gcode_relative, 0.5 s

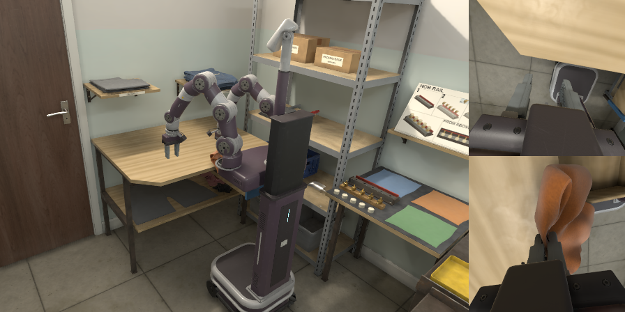R 413 -39 864, -5 0 -100, -100 0 5, 9. L 371 330 950, 6 0 -100, 0 -100 0, 45. Base. Camera -1087 1121 1744, 69 -58 -43, -62 -78 6

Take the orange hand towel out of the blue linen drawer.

T1 G91 G1 X51.5 Y0.6 Z-14.3 A0.3 B1.5 C-0.1 S4.6
